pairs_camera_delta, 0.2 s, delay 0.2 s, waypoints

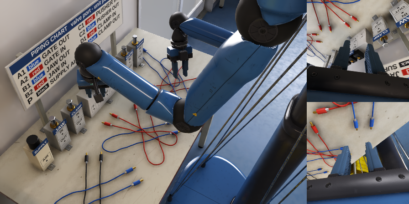R 114 -120 1275, 7 86 50, 95 -21 24, 34. L -195 -33 1022, -8 42 90, -99 7 -12, 34. Base. Camera 1030, 4 -65 -76

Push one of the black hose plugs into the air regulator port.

R: position x=-2 y=+25 z=+28 rotation rx=+0.1 ry=+0.0 rz=+0.1 | L: position x=-1 y=+26 z=+28 rotation rx=+0.1 ry=-0.4 rz=-0.4 | base forward=+0 left=+0 turn_left=+0.0
